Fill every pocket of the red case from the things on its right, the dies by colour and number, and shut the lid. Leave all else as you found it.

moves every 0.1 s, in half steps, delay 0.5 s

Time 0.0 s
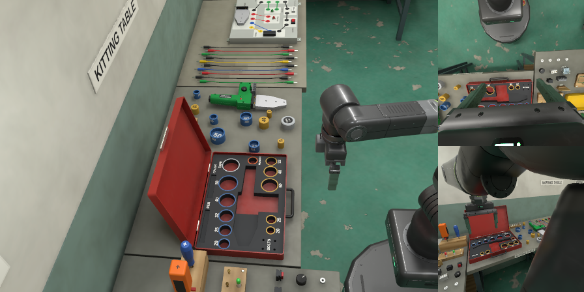C546 R552726441500600500489500401110e644667440

hold
R500496500
R500488500e500488500
R500476500e500474500
R500464500e500462500
R502454500e500458500
R502446500e500458500
R500450500e500460500
R500460500e500460500
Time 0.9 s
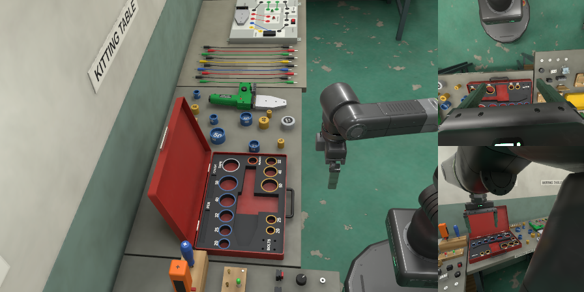C546 R552724441500600500489500401110e644666440

R500462500e500460500
R500460500e500460500
R500458500e500460500
R500462500e500460500
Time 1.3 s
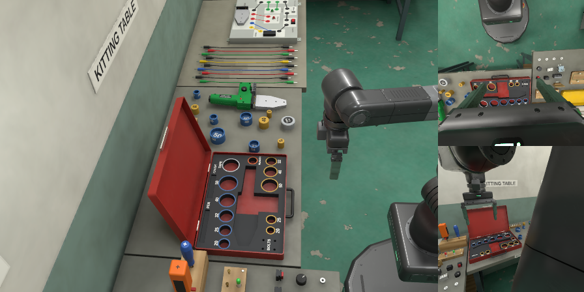C546 R552714441500600500489500401110e644658440

R502462500e500460500
R502460500e500460500
R500460500e500460500
R500460502e500460500
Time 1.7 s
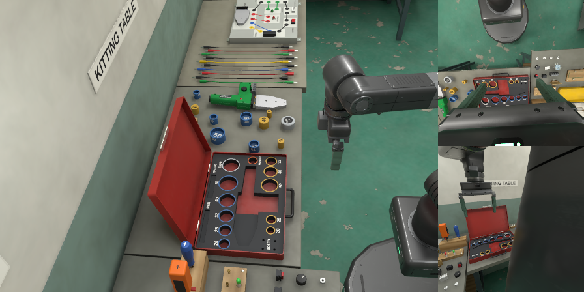C546 R552705441500600500489500401110e644649440

R500460502e500460500
R500460500e500460500
R500462500e500460500
R502468500e500460500
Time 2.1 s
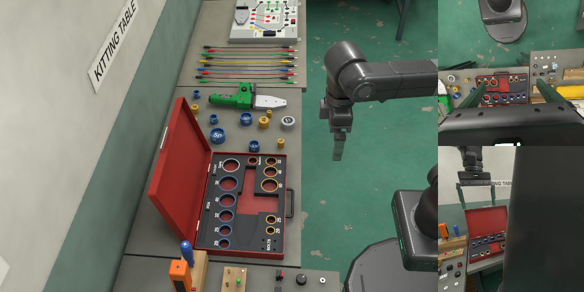C546 R552697441500600500489500401110e644640440

R502478500e500466500
R500490500e500482500
hold
hold
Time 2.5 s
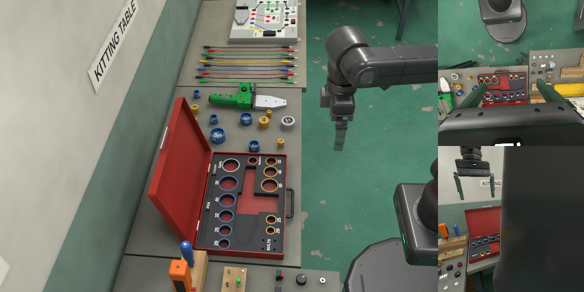C546 R552688441500600500489500401110e644631440

hold
hold
hold
B503496500
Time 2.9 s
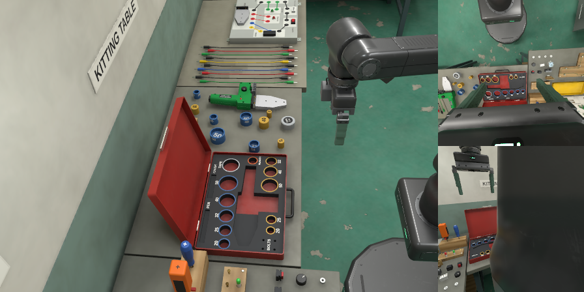C546 R552684441500600500489500401110e644624440

B508488499
B515479499
B521471499
B526464499
B530458498
B533453497
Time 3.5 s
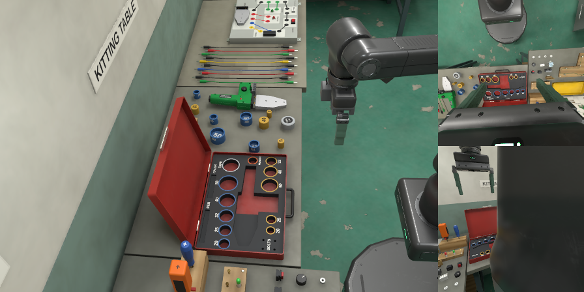C546 R552684441500600500489500401110e644625441

B536449497
B538446498
B539445498
B538445497
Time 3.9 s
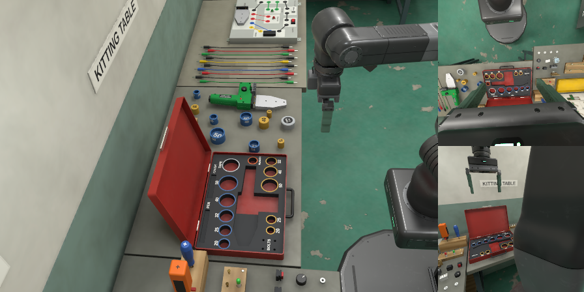C546 R545684454500600500489500401110e637625454

B537446497
B536449498
B533454498
B529459498
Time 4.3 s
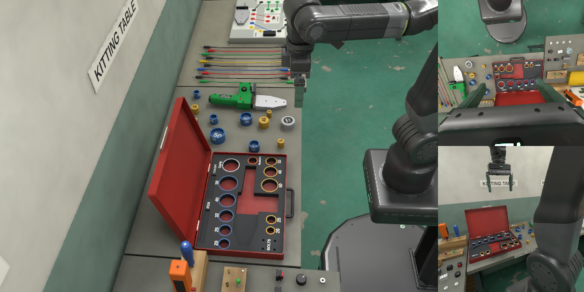C546 R532684478500600500488500401110e624625477

B524465498
B519473499
B514481499
B508489500
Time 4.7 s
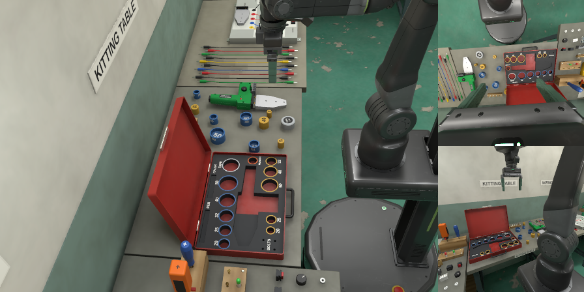C546 R518684505500600500488500401110e610625502

hold
hold
hold
hold
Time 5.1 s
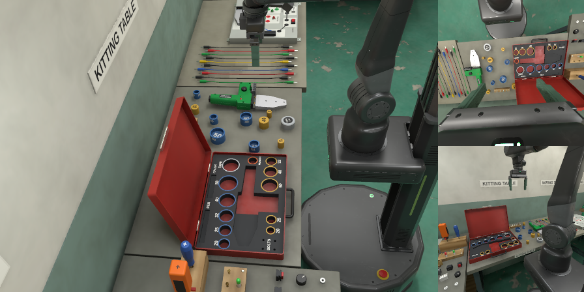C546 R509684523500600500487500401110e601625519

hold
hold
hold
hold
